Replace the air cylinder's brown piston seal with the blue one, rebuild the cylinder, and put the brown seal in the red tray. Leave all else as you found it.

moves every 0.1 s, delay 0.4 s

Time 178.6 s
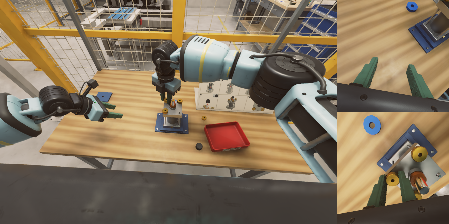C552 R503607347500600501590501456024e566545303 L449612335547577543567500426056e368567257

R500500500500446500500
R500500500501446500500
R500500500501445500500
R500500500500445499500
R500500500501445499500e499497500
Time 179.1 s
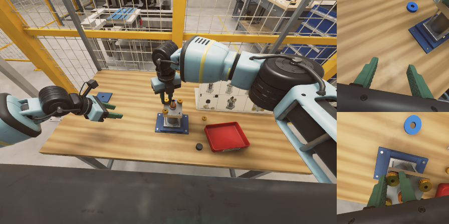C552 R503607347499600501583500556024e566546303 L449612335547577543567500426056e368567257

R500500500501445500500
R500500500500445500500
R500500500500445500500
R500500500501445500500
R500500500501446500500
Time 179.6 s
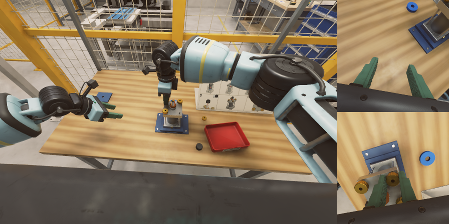C552 R503607348499600501493499600024e567545303 L449612335547577543567500426056e368567257

R500500500500446500500
R500500500500445500500
R500500500500445500500
R500500500500445499500
R500500500501446499500
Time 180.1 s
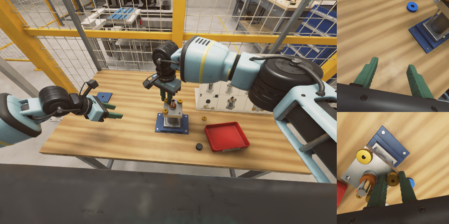C552 R503607348499600501410499544024e566546303 L449612335547577543567500426056e368567257

R500500500500449500500
R500500500500468500500
hold
hold
hold
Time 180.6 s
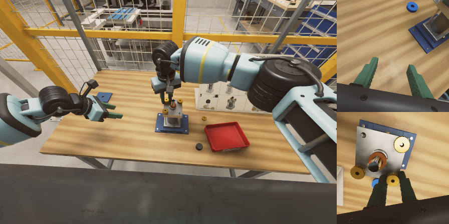C552 R503607348499600500416500446024e566547303 L449612335547577543567500426056e368567257

R500500500500523500510
R500500500500546500506
R500500500500554500500
R500500500500555500500
R500500500500555500500
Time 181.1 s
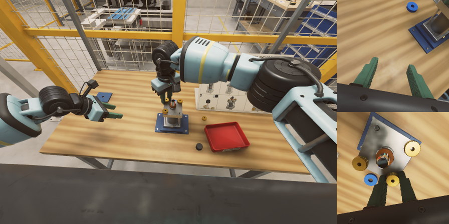C552 R503607348499600501413500450031e566547303 L449612335547577543567500426056e368567257

R500500500500554500500
R500500500500554501500e501496501
R500500500500555501500
R500500500500555500500
R500500500500555500500
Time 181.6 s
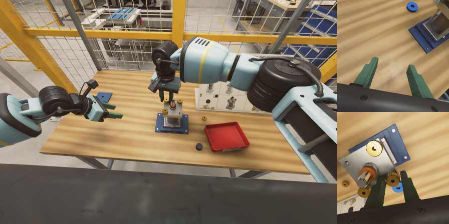C552 R503607348500600501413499549030e566547303 L449612335547577543567500426056e368567257

R500500500500555500500
R500500500500554500500
R500500500500554501500
R500500500500555501500
R500500500500555500500
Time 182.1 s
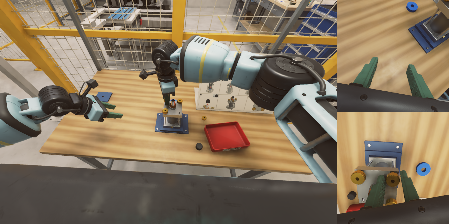C552 R503607347500600501500499600030e566545303 L449612335547577543567500426056e368567257

R500500500500555500500
R500500500500555500500
R500500500500554500500
R500500500500554500500
R500500500500551501486
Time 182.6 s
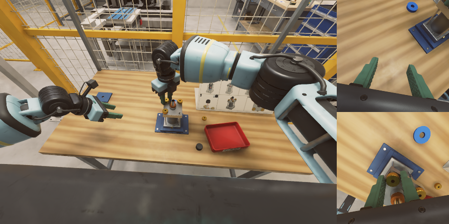C552 R503607347500600501586500550030e566545303 L449612335547577543567500426056e368567257

R500500500500531501500
R500500500500505500500
R500500500500477500500
R500500500500455500500
R500500500500446499490
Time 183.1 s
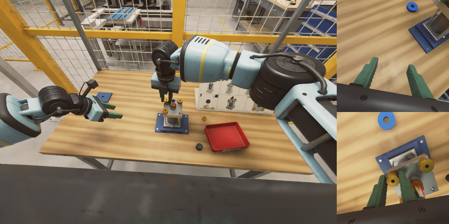C552 R503607347500600501594501465023e566545303 L449612335547577543567500426056e368567257

R500500500500446499500
R500500500500446500500
R500500500500445500500
R500500500500445499500e500497499
R500500500500445499500
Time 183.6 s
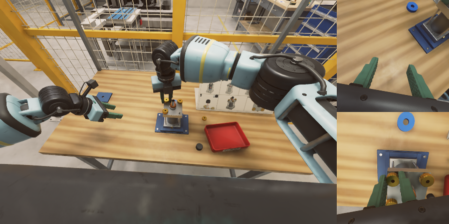C552 R503607347499600501592500539023e566545303 L449612335547577543567500426056e368567257

R500500500501445500500
R500500500501445500500
R500500500500445499500
R500500500500446499500
R500500500501446500500
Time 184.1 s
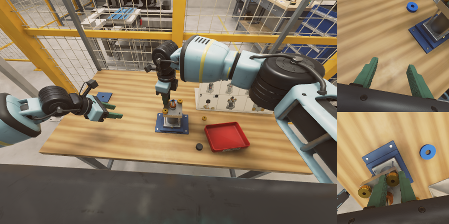C552 R503607347499600501512499599023e567545303 L449612335547577543567500426056e368567257

R500500500501445500500
R500500500500445500500
R500500500500445500500
R500500500501445500500
R500500500500445500500
